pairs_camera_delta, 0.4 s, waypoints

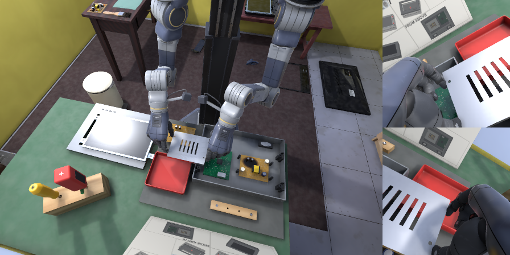R -83 57 726, 19 55 81, -23 83 -50, 33, tips 14 13 125, 15 80 125, 6 43 74, -10 40 66, -21 39 60. L 65 86 708, -20 46 86, 23 -84 50, 34, tips 14 -13 125, 15 -80 125, 6 -43 75, -10 -40 66, -22 -39 60. Base. Camera 1576, 1 -52 -86

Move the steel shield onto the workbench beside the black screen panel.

R: position x=-90 y=-19 z=+11 rotation rx=+0.1 ry=-0.1 rz=-0.1 grip=-1 thumb thumb_x=+6 thumb_y=+1 thumb_z=+1 index index_x=+1 index_y=+0 index_z=+0 middle middle_x=-1 middle_y=+0 middle_z=+0 ring ring_x=+0 ring_y=+0 ring_z=+0 little little_x=+0 little_y=+0 little_z=+0 | L: position x=-94 y=-21 z=+11 rotation rx=+0.0 ry=-0.3 rz=+0.3 grip=-1 thumb thumb_x=+5 thumb_y=+0 thumb_z=-1 index index_x=+1 index_y=+0 index_z=+0 middle middle_x=+0 middle_y=+0 middle_z=+0 ring ring_x=+0 ring_y=-1 ring_z=+0 little little_x=+0 little_y=+0 little_z=+0 | base forward=+0 left=+0 turn_left=+0.0
